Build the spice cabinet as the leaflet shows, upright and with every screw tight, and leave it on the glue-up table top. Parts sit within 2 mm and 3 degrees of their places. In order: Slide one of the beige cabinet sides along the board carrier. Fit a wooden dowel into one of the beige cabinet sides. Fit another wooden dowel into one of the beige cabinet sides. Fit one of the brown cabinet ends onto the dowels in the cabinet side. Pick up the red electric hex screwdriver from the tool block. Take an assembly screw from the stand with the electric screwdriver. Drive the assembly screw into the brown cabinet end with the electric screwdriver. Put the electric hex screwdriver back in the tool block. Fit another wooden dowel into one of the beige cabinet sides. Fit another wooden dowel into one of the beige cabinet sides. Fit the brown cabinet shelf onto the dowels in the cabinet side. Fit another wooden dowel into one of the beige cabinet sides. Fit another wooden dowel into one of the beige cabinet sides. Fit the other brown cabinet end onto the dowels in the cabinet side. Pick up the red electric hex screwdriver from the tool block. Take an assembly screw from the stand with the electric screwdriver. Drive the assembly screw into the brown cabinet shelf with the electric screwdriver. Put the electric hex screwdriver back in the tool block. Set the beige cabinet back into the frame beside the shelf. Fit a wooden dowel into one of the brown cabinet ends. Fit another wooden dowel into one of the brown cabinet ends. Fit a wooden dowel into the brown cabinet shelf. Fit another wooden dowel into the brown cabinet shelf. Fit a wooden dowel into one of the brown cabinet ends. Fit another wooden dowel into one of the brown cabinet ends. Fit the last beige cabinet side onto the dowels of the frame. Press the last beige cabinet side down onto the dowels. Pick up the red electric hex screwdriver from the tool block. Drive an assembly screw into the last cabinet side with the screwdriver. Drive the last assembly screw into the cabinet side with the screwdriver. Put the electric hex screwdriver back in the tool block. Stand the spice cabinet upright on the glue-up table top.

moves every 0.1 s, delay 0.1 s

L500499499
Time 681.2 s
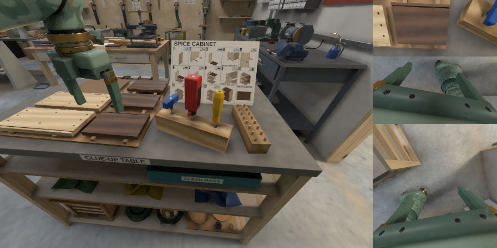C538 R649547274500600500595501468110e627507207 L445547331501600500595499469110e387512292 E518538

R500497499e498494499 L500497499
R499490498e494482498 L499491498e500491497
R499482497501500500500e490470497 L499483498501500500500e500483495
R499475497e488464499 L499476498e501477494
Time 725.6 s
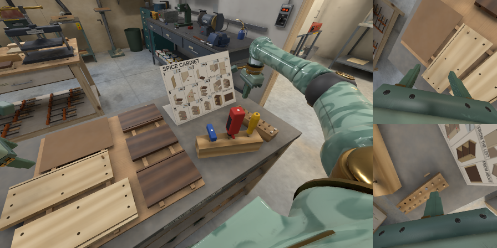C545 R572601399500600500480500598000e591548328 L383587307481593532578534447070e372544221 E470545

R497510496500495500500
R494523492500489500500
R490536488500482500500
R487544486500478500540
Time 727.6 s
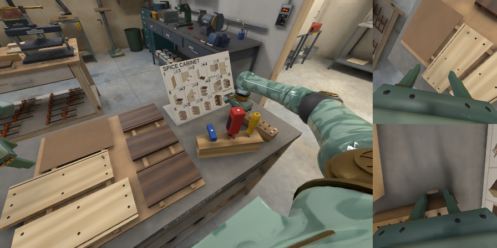C545 R566632392500600501447500585041e591560325 L383587307481593532578534447070e372544221 E470545

R501506500
R501506500500501500500
R500505500
R500505499
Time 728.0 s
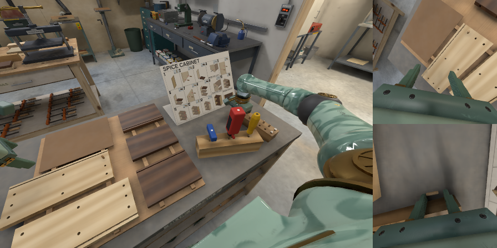C545 R566634392499600501447499585041e591562325 L383587307481593532578534447070e372544221 E470545

R500505499
R500505500
R500500500
hold
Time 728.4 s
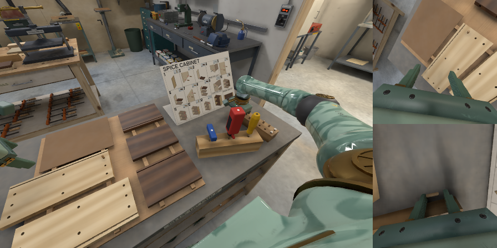C545 R566635392500600501447499585041e590562325 L383587307481593532578534447070e372544221 E470545

hold
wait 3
R501499500
R501499500500500500484
hold
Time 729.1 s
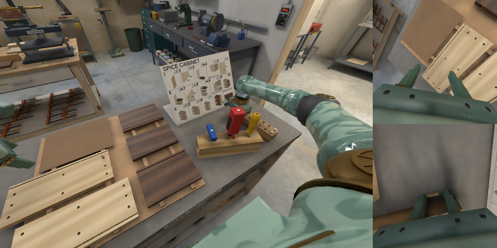C545 R566635392500600501447499585040e590562325 L383587307481593532578534447070e372544221 E470545

hold
hold
R500499500500500500494
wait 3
R500497499
R499494499501498500500
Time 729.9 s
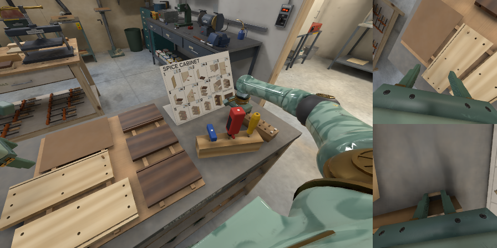C545 R566635392500600500447499585030e590562325 L383587307481593532578534447070e372544221 E470545

R495493498501489500500
R491494497500480500500
R487497496499474499500
R486499495500471499500
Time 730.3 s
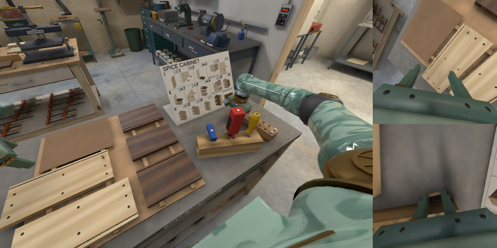C545 R564633391500600501435499576030e591561325 L383587307481593532578534447070e372544221 E470545

R488500496500476500500
R492499497500483501500
R496500498500491500500
R499500499500497500500
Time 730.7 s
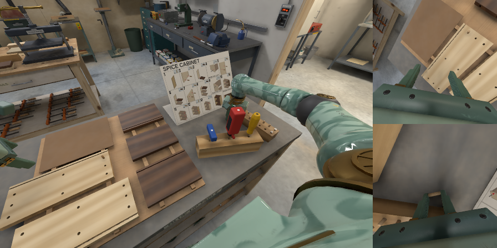C545 R559632390500600501412499547030e590562325 L383587307481593532578534447070e372544221 E470545

hold
hold
Re500496502
Re500490504
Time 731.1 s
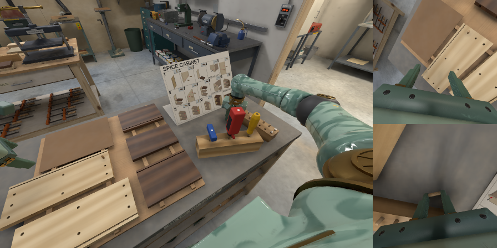C545 R559633390500600501411499546030e590562325 L383587307481593532578534447070e372544221 E470545

Re500486505
Re500486504
Re499487505
Re499487504
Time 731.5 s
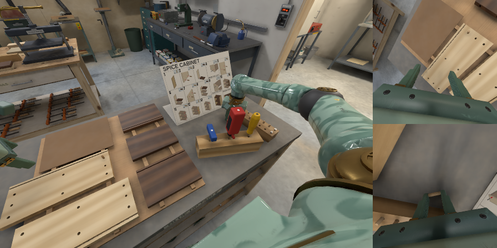C545 R559633390500600501411499546030e590556327 L383588307481593532578534447070e372544221 E470545

R500500499e498487504
Re497487505
Re497487504
hold
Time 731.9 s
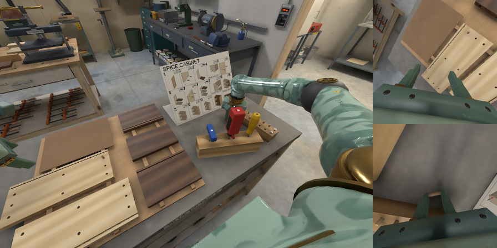C545 R559633390500600501411500546030e589550329 L383588307481593532578534447070e372544221 E470545

hold
hold
R500501500
R500503500
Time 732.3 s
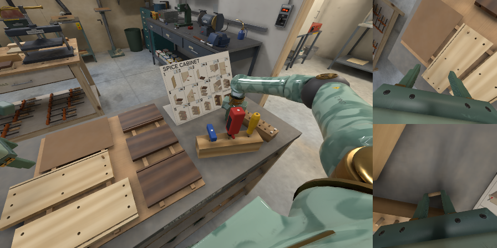C545 R559633390500600501411499546030e589550329 L383588307481593532578534447070e372544221 E470545

R500504499
R500505499
R500505500
R500505500499500500500
